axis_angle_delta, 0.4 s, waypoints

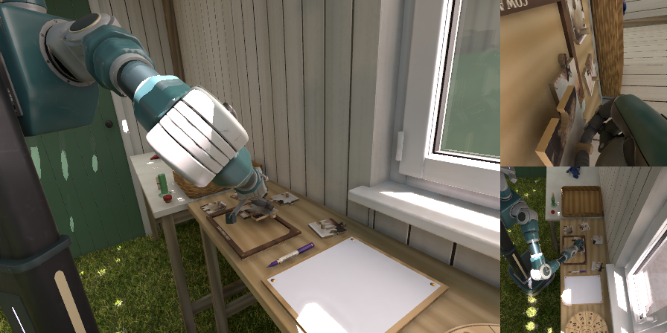R 338 -403 50, 54 -43 -72, 66 75 4, 1, tips 18 35 106, 19 56 108, 6 45 62, -10 43 56, -22 42 51. Base. Camera -377 -585 422, 91 29 -30, 28 -96 -9

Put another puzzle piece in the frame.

position: 0.0 0.0 -1.4; rotation: -0.53 0.61 -0.59 0.1; gripper: 0.0; thumb: 0.0 0.7 -0.3; index: 0.1 -0.6 -0.4; middle: 0.0 -0.1 0.1; ring: 0.0 0.0 0.0; little: 0.1 -0.1 0.1
base: 0.0 0.1 0.0
